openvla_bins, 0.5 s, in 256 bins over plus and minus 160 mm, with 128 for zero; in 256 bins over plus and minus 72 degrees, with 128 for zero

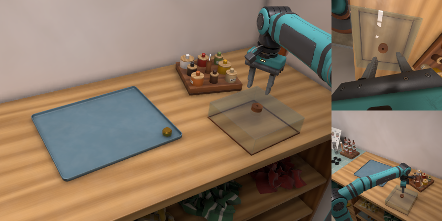R 303 -76 1144, -5 80 59, -80 -38 46, 52. Base. Camera 748, 4 -81 -59

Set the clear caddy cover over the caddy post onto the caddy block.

129 138 131 128 127 127 120 128 128 128
